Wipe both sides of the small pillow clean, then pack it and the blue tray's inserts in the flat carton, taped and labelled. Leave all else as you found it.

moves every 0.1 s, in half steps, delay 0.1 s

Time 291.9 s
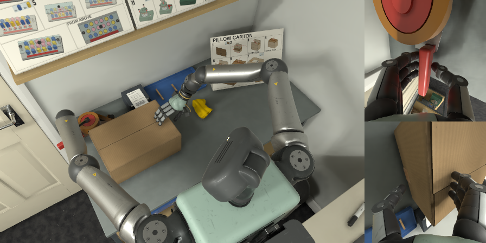C556 R489780445451582471430443457095t500448646i523560646m500561646r477560646e590688436 L372802432475593528560538430023t500521645i523482647m500481646r477481646e425716349

Lt500501500i500499500m500504500r500500501
Lt500495498i500504499m500501499r500502499
Lt500486494i500509497m500506497r500507497
Lt500477490i500514496m500511496r500512495
Lt500475488i500514495m500513496r500513495
Lt500476489
hold
hold
Li500514495
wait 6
L501498497500500500500
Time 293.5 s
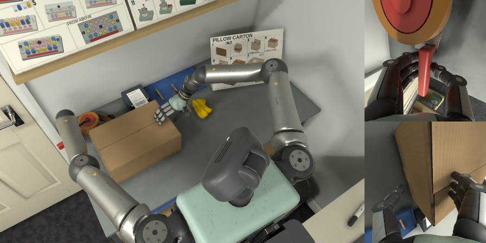C556 R489780445451582471430443457095t500448646i523560646m500561646r477560646e590688436 L372802432476593528560537430018t500519644i523483647m500483646r477483646e425716349

hold
hold
hold
hold
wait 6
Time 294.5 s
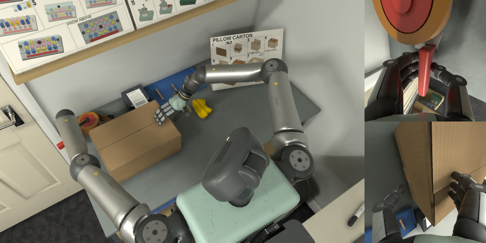C556 R489780445451582471430443457095t500448646i523560646m500561646r477560646e590688436 L372802432476593528561537429018t500519644i523483647m500483646r477483646e426716350

hold
hold
hold
Lt500478490m500512495r500513495
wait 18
L499496494505500504500
L493492492512502509500
L482486485522506517500
L474480483530508524500
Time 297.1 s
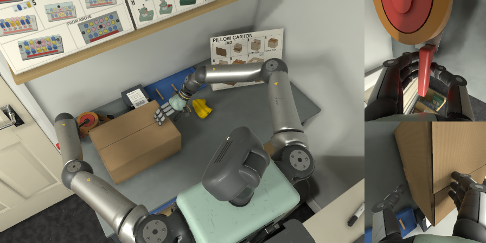C556 R489780445451582471430443457095t500448646i523560646m500561646r477560646e590688436 L370801431470588536556547432018t500519644i523483647m500483646r477483646e417716337

L471478482534510526500
L471478487538510529500
L475482489540508528500
L478480490542508528500
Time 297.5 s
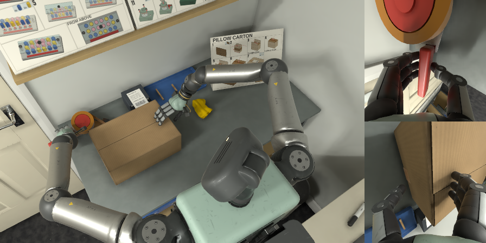C556 R489780445451582471430443457095t500448646i523560646m500561646r477560646e590688436 L364797429459572556542570442018t500519644i523483647m500483646r477483646e409718320

L483462491541508527500
L489440493538504524500
L501414495534502522500e492494458
L519402496528500516500e492482463
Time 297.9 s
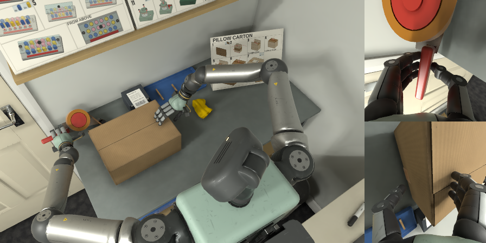C556 R489780445451582471430443457095t500448646i523560646m500561646r477560646e590688436 L361785427449542575522591465018t500519644i523485646m500483645r477483646e406721303

L548398502517498506500e492476475
L572410508505498497500e494472485
L589416512500500496500e496476493
L594420509501504497500e497476495
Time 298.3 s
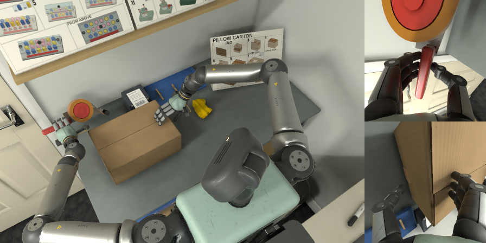C556 R489780444451582471430443457095t500448646i523560646m500561646r477560646e590689436 L372767428448536577520593470018t500519644i523485646m500484645r477482646e404716298

L595420506505514501500
L591422500511524507500
L590424495519532512500
L591424492521536515500
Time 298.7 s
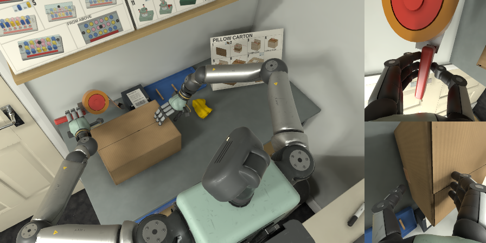C556 R489780445451582471430443457095t500448646i523560646m500561646r477560646e589688436 L393750429456530585513595473018t500519644i523485646m500484645r477482646e404711293

L592424490521536520500
L592426487521532523500
L591434481513524530500e501496486
L592440475507514540500e500494496
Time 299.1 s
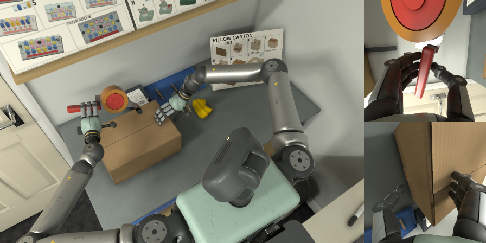C556 R489780445451582471430443457095t500448646i523560646m500561646r477560646e589688436 L413734427476512596490598485018t500519644i523486646m500484645r477482646e404711285

L594446470503502547500e499502510
L595452464500494554500i500509496m500510497r500515495e499510526
L582462465497490550500e500516542
L569470471497490541500
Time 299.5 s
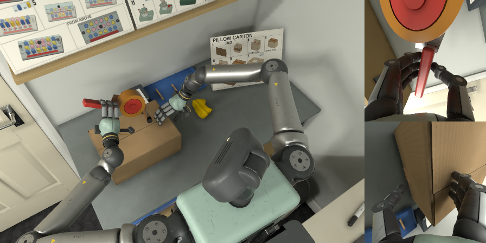C556 R489780445451582471430443457095t500448646i523560646m500561646r477560646e589688436 L435722418472501596450585484018t500519644i523486645m500484645r477482646e404711288

L550478479497492530500
L533486485498494520500
L515494494501498509500
hold
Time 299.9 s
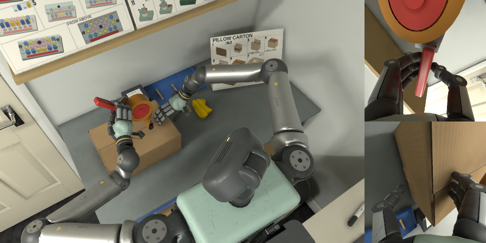C556 R489780445451582471430443457095t500448646i523560646m500561646r477560646e589689436 L442719415469499595437575480018t500519644i523486645m500484645r477482646e404716296

hold
hold
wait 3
L503500501i500508498r500516494
hold
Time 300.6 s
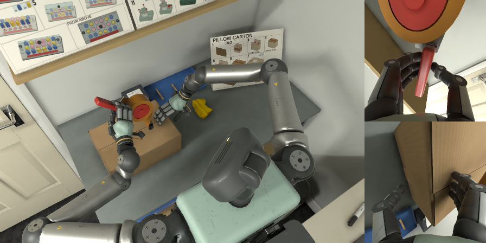C556 R489780445451582471430443457095t500448646i523560646m500561646r477560646e589689436 L442719415469498595437575481018t500519644i523486645m500484645r477482646e404716297

hold
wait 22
Li500507497r500517493
hold
hold
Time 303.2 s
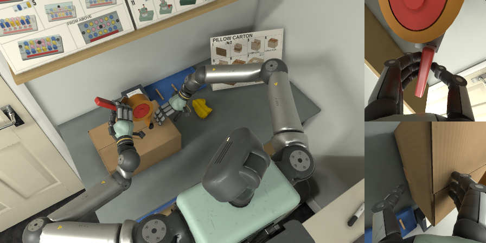C556 R489780445451582471430443457095t500448646i523560646m500561646r477560646e589689436 L442719415469498595437575481018t500519644i523486646m500484645r477482646e404717297

hold
L504510502510498497500
L503526505517496497500
L502540508515494498500
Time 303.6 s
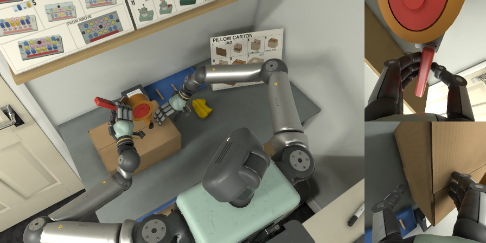C556 R489780444451582471430443457095t500448646i523560646m500561646r477560646e589689436 L443719416469496595437576482018t500519644i523486645m500484645r477482646e405719299

L503544505512494500500e524570528
L503536501502496508500e516556500
R502514496 L502524499491500517500e507526484
L501510497485500525500
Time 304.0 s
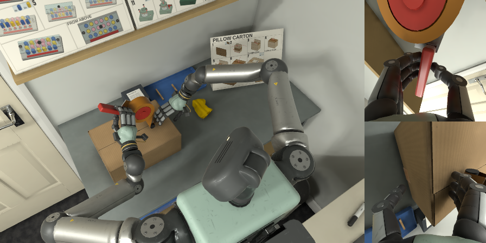C556 R489780445451582471430443457095t500448646i523560646m500561646r477560646e589688436 L443728417466489593436575485018t500519644i523486645m500484645r477483646e409732304

L498504497482500529500
L491504493483502526500i500512497m500509497r500512495
L478506487486502523500
L462506476i500517495r500508497
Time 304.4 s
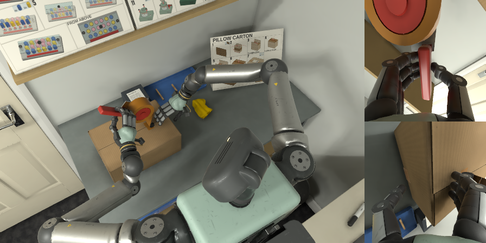C556 R489780445451582471430443457095t500448646i523561646m500561646r477560646e589689436 L442730416468494595422558477018t500519644i523480647m500484645r477488644e407728297

L450506467i500519493m500510497r500507497
L443506464
L441506463
L443506464i500521492r500505498
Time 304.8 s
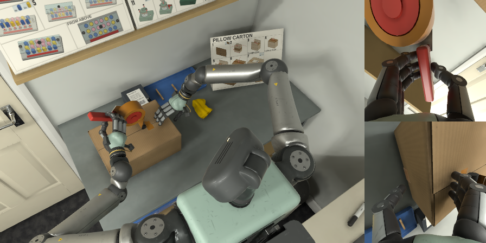C556 R489780445451582471430443457095t500448646i523560646m500561646r477560646e589689436 L431731409469495595420556477018t500519644i523479648m500484646r477489643e406720280

L443506464499500503500
L443506464
L442508465498500501500
L442508465r500504499
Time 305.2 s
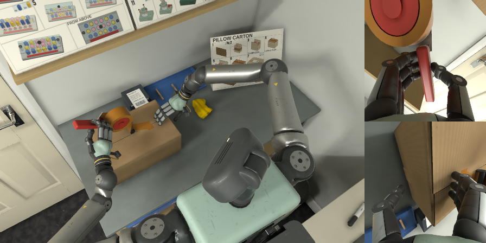C556 R489780445451582471430443457095t500448646i523560646m500561646r477560646e589689436 L420732402469494595421557478018t500519644i523479648m500484646r477489643e407715270

L445510466498500501500
L443512464502498499500
L443512464503498498500
L442512465501500497500i500522491r500503500
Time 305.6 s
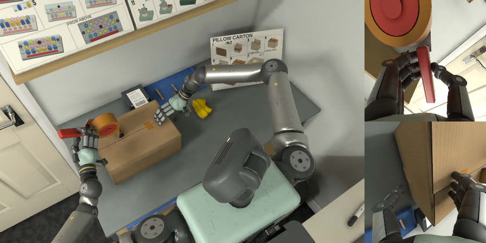C556 R489780445451582471430443457095t500448646i523560646m500561646r477560646e589689436 L407734394468493595423560478018t500519644i523478648m500484646r477489643e410710259

L443514467501500497500
L445512466502500496500
L445512466502498496500
L446512465502498496500
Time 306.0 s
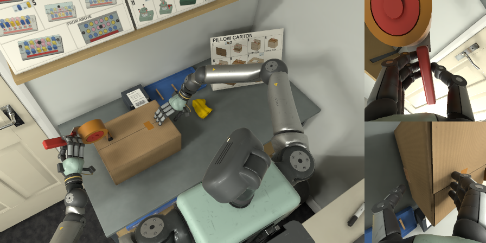C556 R489780445451582471430443457095t500448646i523560646m500561646r477560646e589689436 L394736387468492594426565481018t500519644i523479648m500484646r477489644e413706252

L447516466507500491500
L451524469515498475500
L455532471525498460500
L459536473531498451500
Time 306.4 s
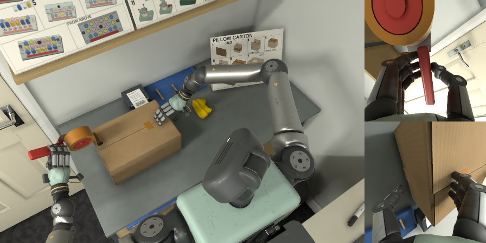C556 R489780445451582471430443457095t500448646i523560646m500561646r477560646e589689436 L382741379466489593436575485017t500519644i523480647m500484645r477488644e414705250

L461540474533498446500
L464538475531498451500i500516494r500507498
L467540476527496459500
L468542477522498466500i500512496r500511496
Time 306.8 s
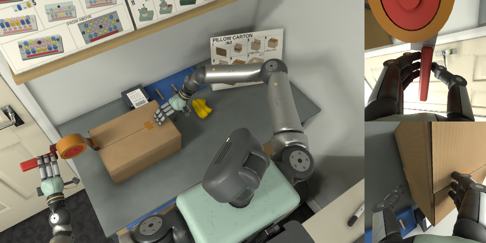C556 R489780445451582471430443457095t500448646i523560646m500561646r477560646e589689436 L373750373459482589469595505017t500519644i523485645m500485646r477484646e411711256

L469542479519498473500i500509496r500513494e491526531
L474540483514498477500e490522534
L482536490512498481500e494528529
L495534496510498485500e497528525
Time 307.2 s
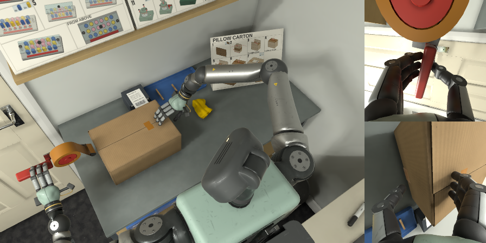C556 R489780445451582471430443457095t500448646i523560646m500561646r477560646e589689436 L366760368454480586490598517017t500519644i523487645m500485646r477482647e410716262

L508530502
L510518506504500495500
L509512504i500508497r500515494
L504504502502498496500
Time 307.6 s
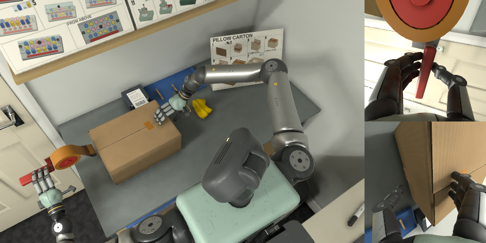C556 R489780445451582471430443457095t500448646i523560646m500561646r477560646e589688436 L366767368452479585496598522017t500519644i523488644m500485646r477482646e409721266

hold
hold
hold
Li500507498
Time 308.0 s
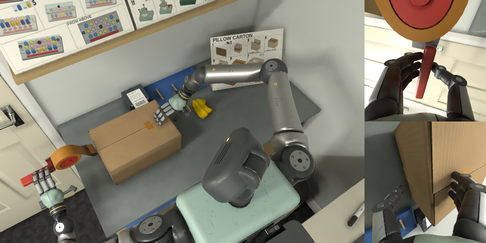C556 R489780445451582471430443457095t500448646i523560646m500561646r477560646e589688436 L366768368451479585497598522017t500519644i523487645m500485646r477482646e409722267

hold
L503496501
L503494501
hold
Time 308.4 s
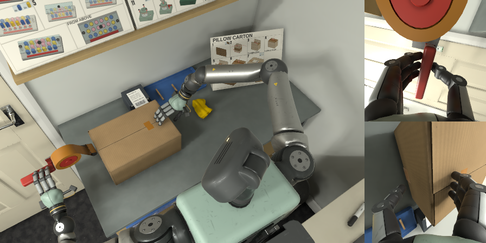C556 R489780445451582471430443457095t500448646i523560646m500561646r477560646e589688436 L366768368451479585497598522017t500519644i523487645m500485646r477482646e409722267

L503496501
hold
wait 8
Li500506498r500516493
hold
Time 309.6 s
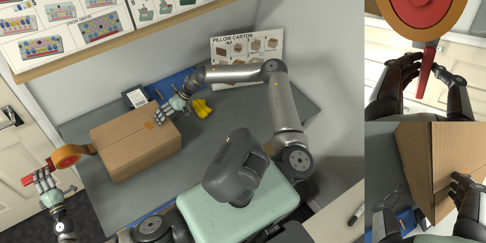C556 R489780445451582471430443457095t500448646i523560646m500561646r477560646e589688436 L366767368451479585497598522017t500519644i523487645m500485646r477482646e409722267

hold
hold
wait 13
Li500505499m500510496r500516493
hold
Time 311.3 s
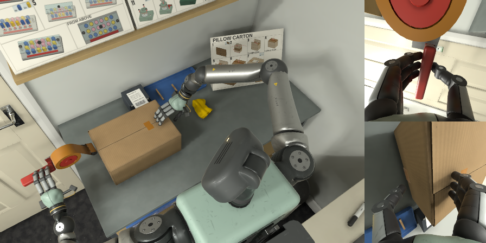C556 R489780445451582471430443457095t500448646i523560646m500561646r477560646e589688436 L366767368451479585497598522017t500519644i523487645m500485646r477482646e409722267

hold
L500490500500500500500
L499478498498500501500
L495458496496500500500
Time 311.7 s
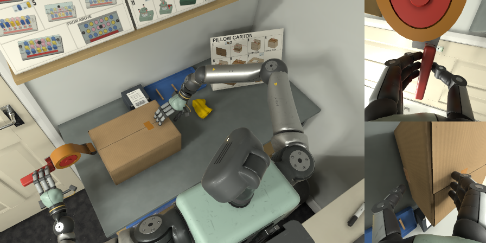C556 R489780445451582471430443457095t500448646i523560646m500561646r477560646e589688436 L366766368451480585496598521017t500519644i523487646m500485645r477482646e409722267

L490438492490500503500
L495424496488498507500
L508422502487498510500
L532420518487500513500
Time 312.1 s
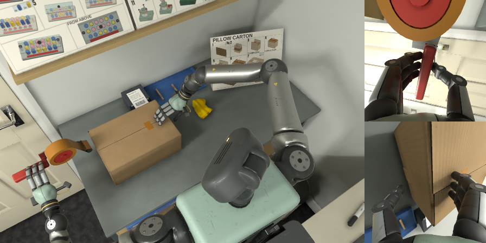C556 R489780445451582471430443457095t500448646i523560646m500561646r477560646e589688436 L365753368451484586491599513017t500519644i523487646m500485645r477483646e411712257

L559420537487502517500
L585424552486502520500
R502512496 L599428560486502523500
R502508496 L607428566487502524500
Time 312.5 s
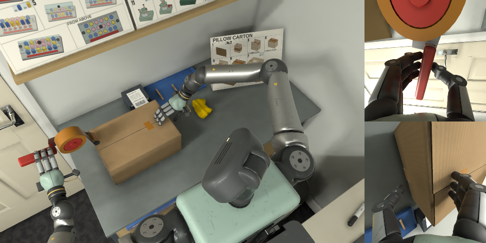C556 R489780445451582471430443457095t500448646i523560646m500561646r477560646e589688436 L382735378454488588473596500017t500519644i523487646m500485645r477483646e414705250

R502504496 L608428568487502524500
R502498496 L607426566487502522500
R502492496 L606428565487502522500
R503488498 L603432560489502521500
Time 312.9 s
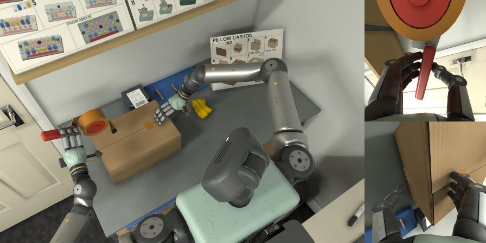C556 R489779444452583471429444457094t500448646i523558646m500559646r477558646e589688436 L402722391457489590458590491017t500519644i523487646m500485645r477483646e412707255

R503488498i500496501m500497501r500496501 L595438553490502518500e472512575
R503490498 L571452541491500512500e480504568
R503494498i500497500r500496500 L547468528495500508500
Rt500501500 L526486512499502503500
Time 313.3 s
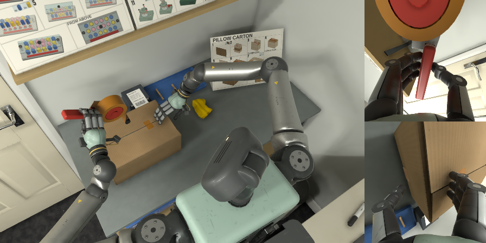C556 R489777444453584472428445457093t500448646i523556647m500559647r477556647e589686435 L420710403459492591446582483017t500519644i523487646m500485645r477483646e406710271

Rr500497500 L511492503
R503500498i500498500m500497500r500497500
Rt500501500i500498500
Ri500498500m500497500
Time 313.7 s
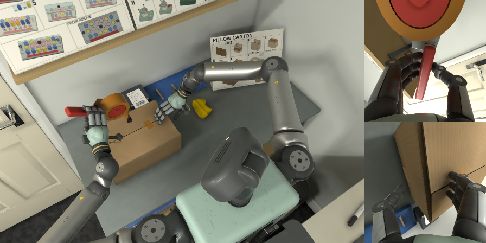C556 R489777444453584472428445457091t500448646i523555647m500558647r477555647e589686435 L421710403460492591445582483017t500519644i523487646m500485645r477483646e406710272

Rt500502499i500497500m500497500r500497500 L504498500502498499500
hold
Rm500497500r500496500
Rt500501500i500497500m500496500 L506496499
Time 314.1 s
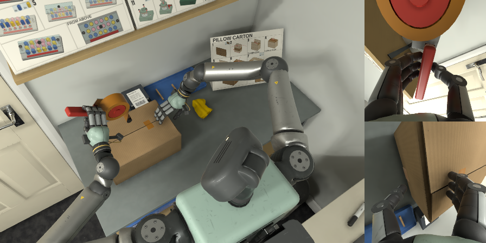C556 R489777444453584472428445457089t500450645i523554647m500557647r477554646e589686435 L421710403459491591445582483017t500519644i523487646m500485645r477483646e406711273

R504504500 L515502505
R504508500t500501500i500497500r500496500 L530510515500500500500
R504516500m500496500 L547522528499500503500
R505522501t500501500m500496501r500496501 L561528536499498503500
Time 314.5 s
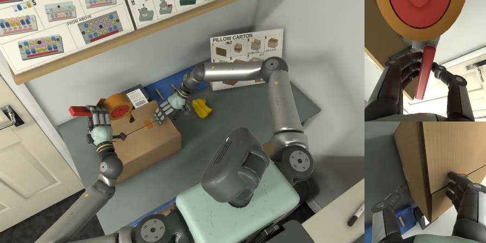C556 R488777444453583472429445457088t500451645i523554646m500557646r477554646e589686435 L425711405459492591444581482017t500519644i523487646m500485645r477483646e405713277

R505526501t500495500i500498501m500495501r500498501 L568536541498498504500
R504526500m500494501r500497501 L567536539498498504500
R503522498i500496501m500493500r500496501 L558536531e542594594
R503520498i500494501m500492500r500494501 L544536523500498500500e545594557
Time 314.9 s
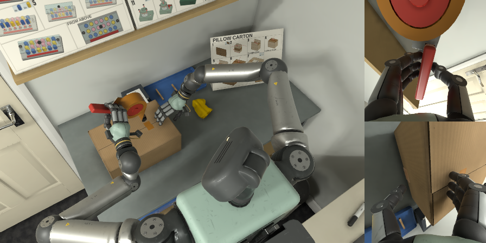C556 R489780444451582471430443457092t500447645i523557646m500557646r477556646e589688436 L440720414459492591442579480017t500519644i523487646m500485645r477483646e410734306

Ri500492501m500490500r500493501 L523534512498498501500e535572519
Ri500491501m500489501r500492501 L510530506499498503500e521550497
R503518498i500490501m500488501r500491501 L504524502496500509500e514532485
Ri500490501m500488501r500491501 L503514501491500517500e507522480
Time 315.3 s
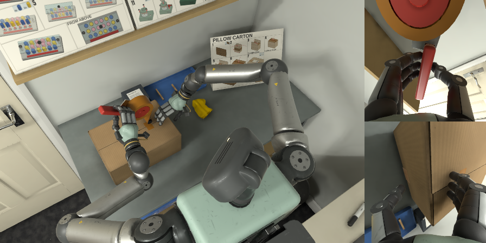C556 R488780444451582471430443457092t500447645i523556646m500556646r477556646e589689436 L443727416458493590438575477017t500519644i523487646m500485645r477483646e416746307

Ri500489502m500488501r500490502 L502506499487500522500e502514480
Ri500488502m500487501r500490502 L502504499485500525500e501510483
Rm500486501r500489502 L500502500483500526500i500510496r500513495
Ri500488502 L501502502484500524500i500513495
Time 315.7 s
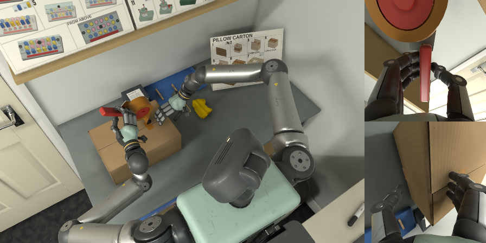C556 R488779444451582471430443457091t500446645i523555646m500555646r477554646e589689436 L443728416459495591426560470017t500518644i523481647m500484646r477487644e416748304

Ri500487502m500486501r500489501 L501502502488502519500r500510496
L500502500492500514500i500517494r500508497
Ri500487501m500486501r500489501 L500502500493500509500
Ri500487501m500486501r500489501 L503504501
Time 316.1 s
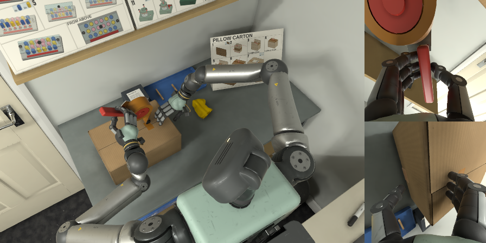C556 R488779444450582471430442457089t500446645i523554646m500554646r477553646e589689436 L443728416460496591421552467017t500518644i523479648m500484646r477488644e416747303

Ri500486501m500486501
Rm500486501r500489501
R507522500m500486501
R507520500i500486501 L501504502502500496500i500519493r500506498
R507516500m500486501r500489501 L501504502508498486500
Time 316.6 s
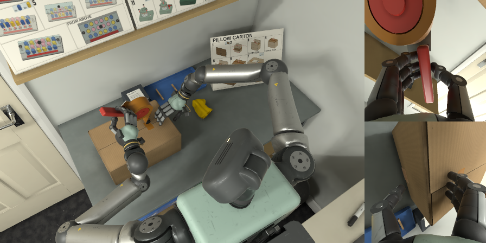C556 R488779444450582471431442457089t500446645i523553646m500553646r477552647e589689436 L443728416460497592421552468017t500518644i523479648m500484646r477488644e415747303

R507514500e485490498 L501502502512498477500
R508512502i500487501 L504500502516500472500
L503494501519500473500i500515494r500509497
R510514501r500492500 L503488498517500474500e513518502
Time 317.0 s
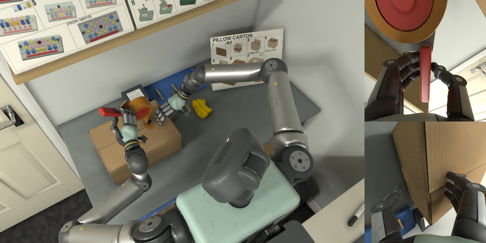C556 R488779444451582471430443457086t500446645i523551647m500550647r477550647e589687435 L443729416459494591433570474017t500518644i523484646m500484646r477485645e418750304

Rm500489500 L502476499512500481500i500511496r500513495e514520501
Ri500489500r500493500 L502466499i500508497r500515494
Rm500490500 L502466499
Ri500490500r500494500 L502474499
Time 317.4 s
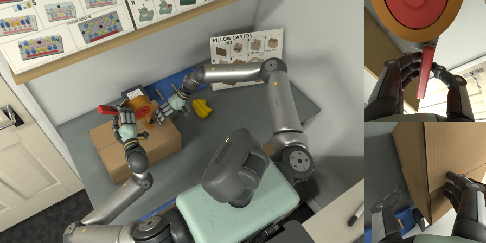C556 R488778444451582471430443457086t500446645i523551647m500550647r477550647e589687435 L442725416458493590441578479017t500518644i523486645m500484645r477483646e419752304

Rm500491500 L504484500
Rr500495500 L504492500
Ri500491500m500491500 L504496500503500498500
Rm500491500r500495500
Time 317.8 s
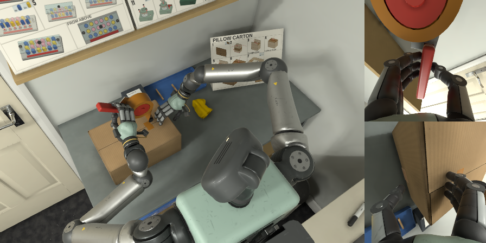C556 R488779444451582471430443457087t500446645i523551647m500551647r477550647e589687435 L442721416458493590441577478017t500518644i523486645m500484645r477483646e419752305

Rm500491500
Rm500492500r500495500 L503498501501500497500
Ri500491501
L503498498499498498500
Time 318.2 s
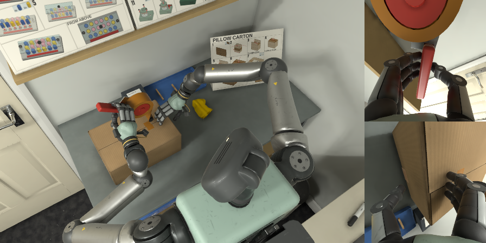C556 R488779444452583471430444457087t500446645i523551646m500551647r477551646e589687435 L442721416458493590441578479017t500518644i523486645m500484645r477483646e419752305

Rr500495501 L503500498496498498500
L503502501492498495500
Rr500495501 L502506499488496496500e514514520
L503512498486496497500e523524519
